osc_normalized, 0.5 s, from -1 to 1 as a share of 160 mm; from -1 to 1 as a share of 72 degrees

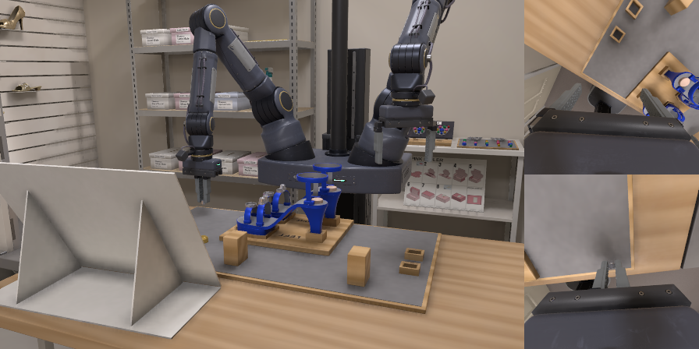R 344 -313 827, 0 0 -100, -5 -100 0, 13. L 401 269 994, 0 0 -100, 50 -87 0, 110. Base. Camera 1524 409 1199, -89 -40 -22, -40 91 -2

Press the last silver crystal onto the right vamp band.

[0.122, 0.693, 0.327, 0.000, 0.002, 0.012, 0.88, 0.000, 0.002, 0.000, 0.000, 0.000, 0.000, -0.99, 0.000, 0.000, 0.000]
